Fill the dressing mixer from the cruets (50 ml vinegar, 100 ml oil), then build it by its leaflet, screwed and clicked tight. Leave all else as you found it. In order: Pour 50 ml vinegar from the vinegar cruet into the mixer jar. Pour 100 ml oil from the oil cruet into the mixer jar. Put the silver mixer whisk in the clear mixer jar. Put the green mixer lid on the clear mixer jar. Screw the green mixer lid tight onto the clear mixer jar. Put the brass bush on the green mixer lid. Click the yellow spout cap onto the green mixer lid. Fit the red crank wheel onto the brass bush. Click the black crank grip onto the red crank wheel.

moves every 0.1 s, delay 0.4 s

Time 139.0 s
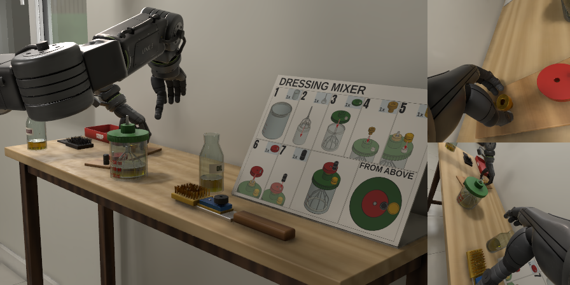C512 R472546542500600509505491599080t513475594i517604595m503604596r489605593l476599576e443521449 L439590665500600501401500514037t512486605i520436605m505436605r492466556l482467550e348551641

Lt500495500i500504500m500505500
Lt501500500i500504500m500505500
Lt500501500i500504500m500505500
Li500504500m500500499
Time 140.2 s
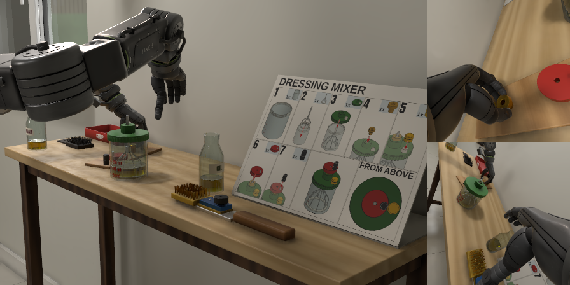C512 R472546542500600509505491599080t513475594i517604595m503604596r489605593l476599576e443521449 L439590665500600501401500514020t513480605i520447605m505447605r492466555l482467550e348551641

Lr500500498l500500498
Lr500500498l500500498
Lr500500498
hold
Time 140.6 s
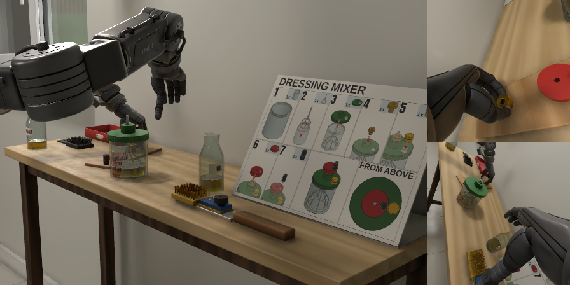C512 R472546542500600509505491599080t513475594i517604595m503604596r489605593l476599576e443521449 L439590665500600501401500514019t513478605i520446605m505447605r492466552l483467547e348551641

Lr500499498l500499498
hold
L498495500
L498487500
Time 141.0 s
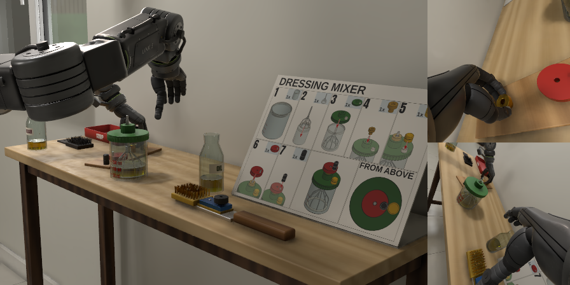C512 R472546542500600509505491599080t513475594i517604595m503604596r489605593l476599576e443521449 L439590665500600501401500514019t513478605i520446605m505447605r492466550l482467545e348551641

L498477500r499499499l500499499
L499468500
L499461493
L500455482500501500500e500482506
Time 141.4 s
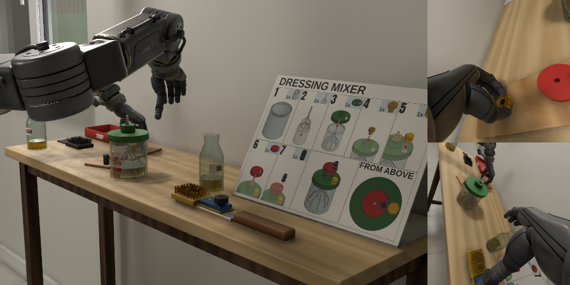C512 R472546542500600509505491599080t513475594i517604595m503604596r489605593l476599576e443521449 L439589665500600501401500514019t513478605i520446605m505447605r492466548l482466543e348551641

L501456468500503500500e497480507
L502460456500504500500t501485496i499507498m500507498r500499499e496477508
L503466449499504500500t501484495m500508497e498478506
L503469445499505500500t501482494i499508497e500475505
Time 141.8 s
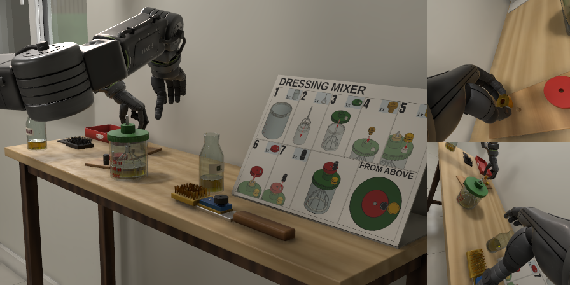C512 R472546542500600509505491599080t513475594i517604595m503604596r489605593l476599576e442521449 L439578664500600501401500514019t513478605i520446605m505447605r491465547l482465543e348547643

L503470444499505500500m499509496e504476502
L503469443499505500500i499509497e507473500
L503469443499505501500t501483495e510473497
L503469443499505501500e515473494
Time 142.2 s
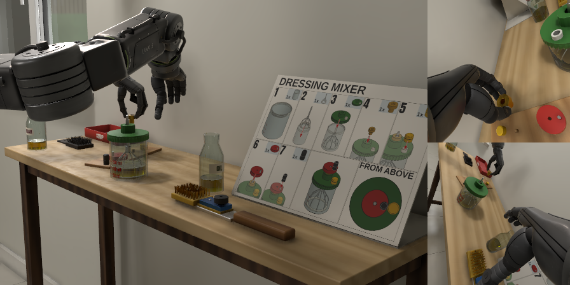C512 R472546542500600509505491599080t513475594i517604595m503604596r489605593l476599576e442521449 L441564649501600501402500518019t513478605i520446605m506447605r491464547l482465543e347540645

Re502499501 L503470444499505500500e516472492
L503470444499505500500e517473490
L502476451500504500500
L501486459500503500500
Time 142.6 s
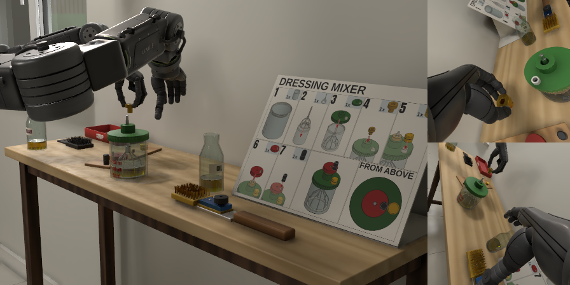C512 R472546542500600509505491599080t513475594i517604595m503604596r489605593l476599576e443521449 L443554630500600501403500524018t513478604i520447605m505447605r491464547l482465542e348531646

L500500473500502500500
L499510487t501485496i499507498m500508497
R498499501 L499512496499501500500t500488497i499506498m500506497
Lm500506498
